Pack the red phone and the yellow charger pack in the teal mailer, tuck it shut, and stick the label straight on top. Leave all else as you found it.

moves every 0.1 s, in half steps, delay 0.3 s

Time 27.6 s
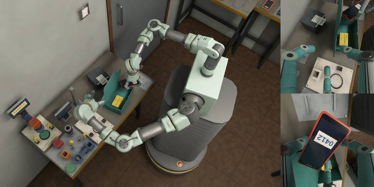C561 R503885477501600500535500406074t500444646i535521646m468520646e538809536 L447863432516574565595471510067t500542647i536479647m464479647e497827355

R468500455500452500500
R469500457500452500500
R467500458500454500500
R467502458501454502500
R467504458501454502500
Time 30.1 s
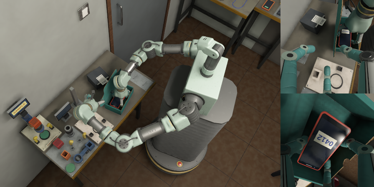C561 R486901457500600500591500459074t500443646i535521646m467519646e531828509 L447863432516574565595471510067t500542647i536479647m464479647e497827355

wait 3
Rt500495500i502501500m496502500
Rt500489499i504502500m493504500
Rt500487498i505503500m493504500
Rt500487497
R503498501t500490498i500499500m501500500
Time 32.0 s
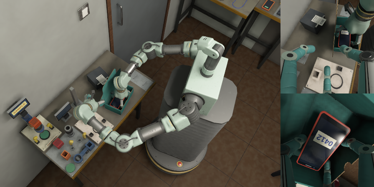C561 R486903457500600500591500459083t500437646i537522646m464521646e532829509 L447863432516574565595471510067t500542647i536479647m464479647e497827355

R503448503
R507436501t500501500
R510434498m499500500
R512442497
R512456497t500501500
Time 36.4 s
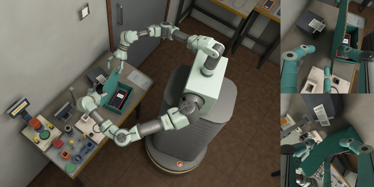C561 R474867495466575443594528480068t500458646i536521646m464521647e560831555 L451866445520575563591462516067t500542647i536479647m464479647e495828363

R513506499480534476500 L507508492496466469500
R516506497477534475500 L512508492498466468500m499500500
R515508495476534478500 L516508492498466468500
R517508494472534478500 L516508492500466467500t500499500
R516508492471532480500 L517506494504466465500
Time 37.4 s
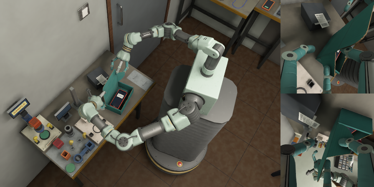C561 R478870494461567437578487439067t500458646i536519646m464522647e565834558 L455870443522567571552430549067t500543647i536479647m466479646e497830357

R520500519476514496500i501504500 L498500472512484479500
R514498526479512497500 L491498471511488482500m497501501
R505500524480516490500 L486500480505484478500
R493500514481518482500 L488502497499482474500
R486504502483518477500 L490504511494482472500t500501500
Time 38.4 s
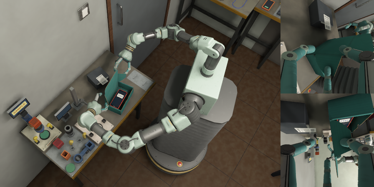C561 R479872497455554429551451430069t500458646i537523647m463521647e573840560 L453872440523554581505416555068t500542647i536479647m462479647e500832354

R521502464504500505500i500500501 L544504510501500506500
R523504465507496510500i500501500 L544504508503504512500
R523506465509490515500 L542506509504510518500m498501500
R524512467515484522500 L540510506505516526500
R526516470519478527500 L540516501508522532500
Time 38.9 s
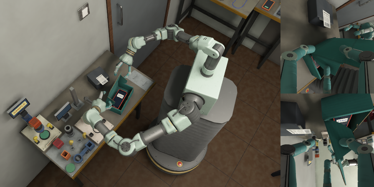C561 R481873489454557432550453427068t500458646i536521647m463521647e572840559 L460873443521557579506418557067t500542647i536479647m465479647e501833351

R529522473521474530500 L541522499510524535500
R530526475521472532500 L540526495511526537500
R528530476521474532500 L538530496511526537500
R526532479521474532500 L533534496511526537500
R521528488516480526500m501500499 L523528494506522528500
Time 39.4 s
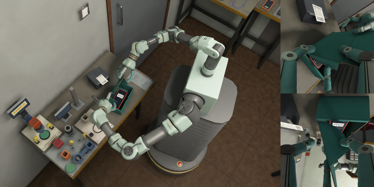C561 R486876483454557432566472431069t500458646i537521646m463521647e574843558 L468877444520557580530419551068t500542647i536479647m463479647e505836346

R517514503509490514500 L509514487502512514500
R511498519500500500500 L494498483501502502500
R508488527495506494500i499500500 L486488480498494492500
R505484524494506492500 L483484477498492490500
R502486514495506494500m501500500 L480482476497492488500t500498500
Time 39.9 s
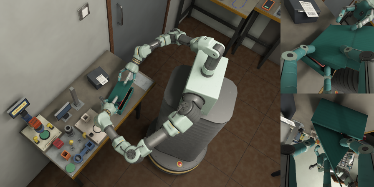C561 R490882480453557432579492439069t500458646i537522647m463521646e577849557 L473882442521557580553425540069t500543647i536479647m463479647e509841344

R501490506497504493500 L469478490497500497500m501500500
R500492504497504495500 L454472515495514509500t500499500
L447468547496526520500
R501496502499502498500 L449472570497534526500t500501500
L462484584496538529500
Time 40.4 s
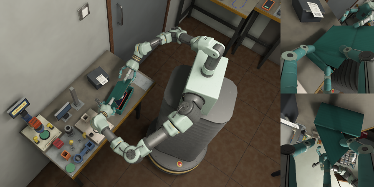C561 R491880484454557432576486436068t500458646i536522647m464521646e579846559 L468879438521557579547423543068t500541647i536479647m463479647e508839343

L480498591496538530500
L501510592496538530500
L517522589496538530500
L529530586496538530500
Rm500500501 L538534582496538530500
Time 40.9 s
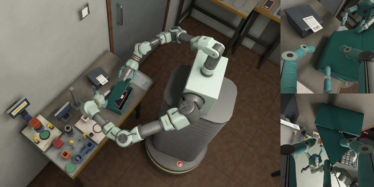C561 R490880484454558433575485436068t500458646i536522647m464521646e579846560 L459877453529564571570435530068t500542647i536479647m463479647e497836364

Rm500501501 L537532571497532526500
L532526554499526521500
L522516534500516513500
hold
hold
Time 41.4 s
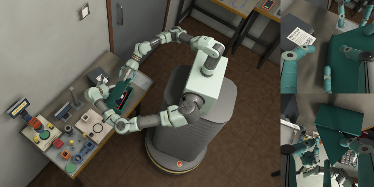C561 R490880485454558433575485436068t500458646i536522647m463521647e579846560 L465884471533572561587452509068t500542647i536479647m463479647e495838382

hold
L504498498500500500500
hold
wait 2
R503496497m501501499 L503496497
hold
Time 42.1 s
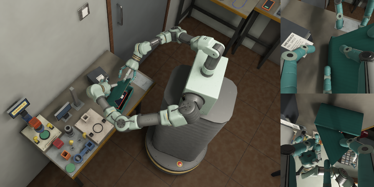C561 R490880485454557432575485436068t500458646i536522647m463521647e579846560 L467885474533574559590456505068t500542647i536479647m463479647e495839386

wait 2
R501492502497504497500t500504500i497498500m504499500 L504498498499500498500
R500488509494508492500t500512500i490494500m510495500 L505498497497500497500
R497482521490512487500i490494500 L505498497495500494500
R496474529490514483500t500512500i490494500m510494500 L505498497495500494500
R488450526498510481500t500512500i490494500m510494500 L505498497
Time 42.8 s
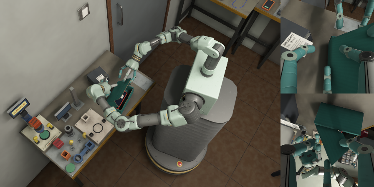C561 R490879484454557432574483435064t500460646i535521647m465520646e579846560 L467886473533574559589456505068t500542647i536479647m463479647e495839386

R478422515509504481500t500512500i490494500m510494500
R472396493519496478500t500512500i489494500m510494500
R470382470525492477500t500511500i489493500m510494500e398382485
R478378444527490478500t500505500i495497500m509495500e391374469
R488388426530490479500t500504500i495497500m504497500e392374453
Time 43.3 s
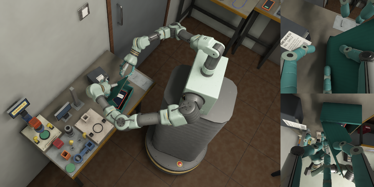C561 R487870489457562435567473430028t500480647i519512647m480511646e576839562 L468886473536574557588453506068t500542647i536479647m463479647e495838387

R506412404530490479500t500502499i496498498m502499499e398386437
R519442390529490478500t500509496i489493494m509495494e401400420
R530478385527490478500t500503499i495497498m505497498
R532502393525492482500t500506497i491495495m510495495
R529512416518494487500t500505497m508495496
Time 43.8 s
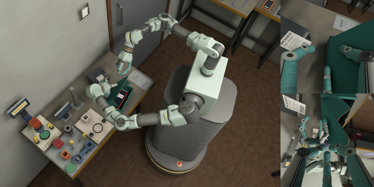C561 R485848476472580446567476430007t500489646i510506646m489506646e555814556 L468886473536574557588453506068t500542647i536479647m463479647e494838387

R521510442511496490500t500497501i503502502m497502502
R513506470506498495500t500497502
hold
Rm499501501
hold
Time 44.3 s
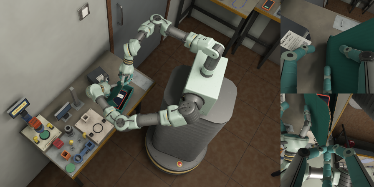C561 R490849457485589458568479430002t500491645i507504645m492504645e540801540 L468886473536574557588453506068t500542647i536479647m464479647e494838387

hold
hold
hold
R505498502
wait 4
R500504500
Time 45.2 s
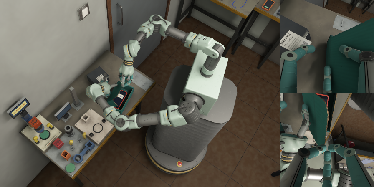C561 R491849456485590459568479430006t500489647i509505646m490506647e539801539 L468886473536574557588453506068t500542647i536479647m464479647e494838387

R496510502499498498500
R496514502
R497516503
R497514503
R499516503501500502500
R510516498502496508500
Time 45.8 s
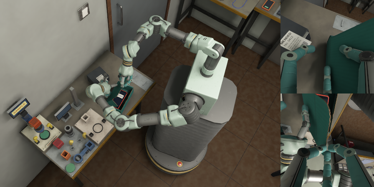C561 R490851457486590458569478431006t500489647i509505646m490506647e539802538 L468886473536574557588453506068t500542647i536479647m464479647e494838387

R523518492503492516500
R530520488506488522500
R532524488506486523500
R533526489506486523500m499498500
R531528490505488526500i500499500
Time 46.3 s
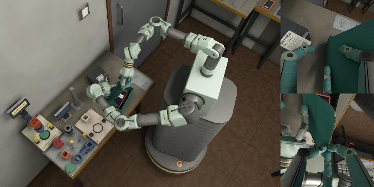C561 R491855456483589459572483433006t500489647i509506647m491507646e540805539 L468886473536574557588453506068t500542647i536479647m464479647e494838387

R529530491506490528500
R526532490506492528500
R521532493506494528500i500498500
R517532494505496526500
R514532496506498528500m499498501
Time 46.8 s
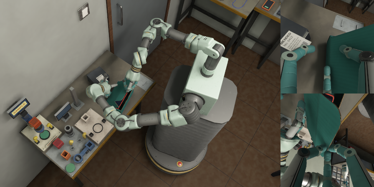C561 R497860454470587460579500439007t500489647i509507647m490506646e542811542 L468886473536574557588453506068t500542647i536479647m464479647e494838387

R514532496505500526500i500497499 Lm499502500
R508524498505500520500
Ri500496499 Lm498503500
hold
Rt500499500i499495498m500497500
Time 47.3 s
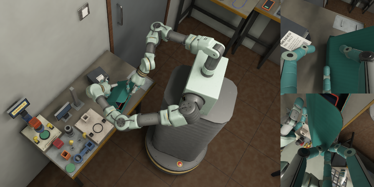C561 R501867452455581462579517442007t500489647i510507647m490506647e544820542 L468886473536574557588453506068t500542647i536479647m465478647e494838387

hold
R499502503501500502500i498494498 Lm498503500
R501512502502496510500m501498499 Lm497504500
R503522503504490522500i498494498
R503530503505486531500t500500501
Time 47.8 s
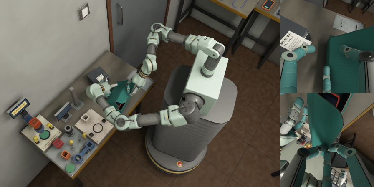C561 R501867452453580463579520442008t500489646i511507647m490505647e545822542 L468886473536574557588453506068t500542647i536479647m465478647e494838387

R503532503507484534500m501500500
R502532504508484536500t500499501i497492497m500501500 Lm497504500
R502532504508484536500 Lm497505500
R502532504511484537500i496492497m500501500
R500530504511482539500i495492497
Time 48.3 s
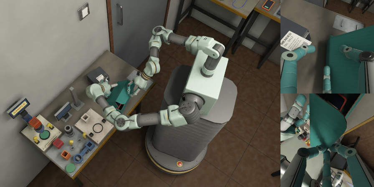C561 R501872452443572461579535450007t500489647i511508647m491504647e549830544 L468886473536574557588453506068t500542647i536479647m464478647e494838387

R497530503514482540500t500501500
R495530504513482538500i496494497
R494526505512484536500
R494522505512486534500t500501500i498497498
R492520506513488533500i498499498
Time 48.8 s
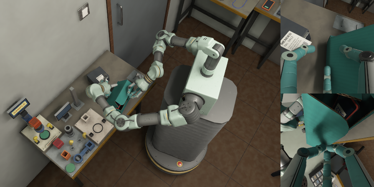C561 R500878453430557457571560463005t500488647i508502646m491505647e557842546 L467886473536574557588453506068t500542647i536479647m464479647e494838387

R494520505512490532500t500501499i498500499 Lm498503499
R495514504508492523500
Rt500501499i498501499
Ri501503501 Lm498503500
Rt500501500
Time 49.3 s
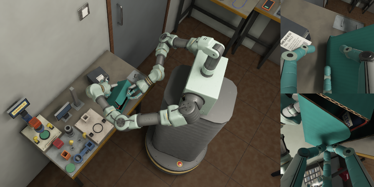C561 R498883454422543455557579476004t500489647i508502645m491505647e564849547 L468886473536574557588453506068t500542647i536479647m463479646e494838387

Ri502503502
R502498499499502498500 L504496500500500500500
R502498499491506495500 L506496499503500507500
R502500499482512491500 L510496498508500516500
R502502499474516486500 L511496495510500522500
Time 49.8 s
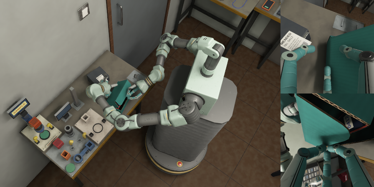C561 R498884454421541454555581477005t500489647i509505646m491505647e566850547 L468886473536574557588453506068t500542647i536479647m463479646e494838387

R502502499473520484500 L513496494511500524500m500502501
R502502499471520485500 L511496495511500524500
R502502499471520485500 L511498495512500525500
R502510499471518485500t500499500 L514500496513498527500
R502518499470516483500 L514500496513500529500m499500500
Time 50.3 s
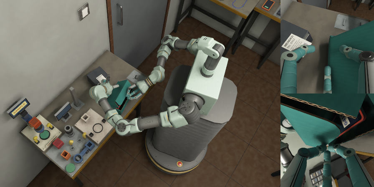C561 R498884454420541456558571461005t500490646i509506647m491505647e568854546 L469885473527575561593464503068t500542647i536479647m463480647e496841381

R504526498468516484500t500498501 L515502493515500533500
R504530498468516484500 L515504493516500534500
R505530497471516485500t500497502 L516506492517500536500m500499500
R506526495474514488500 L517506494515500537500m500498500
R509518496482510491500t500497501 L515506495514500535500
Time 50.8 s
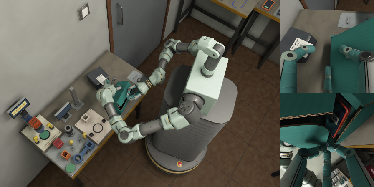C561 R498888454419541457559553439004t500491646i509506647m491505647e574861543 L470885472511572569599484501067t500541646i536479647m463481647e500845372

R515510493t500497501 L513506494513500533500m500499500
R520500491t500497501 L511508495513500533500
R525496488t500497501 L511508495513500533500
R527492487t500499500 L513510494514500535500t500502501
R526488490t500501500 L511510495514500535500
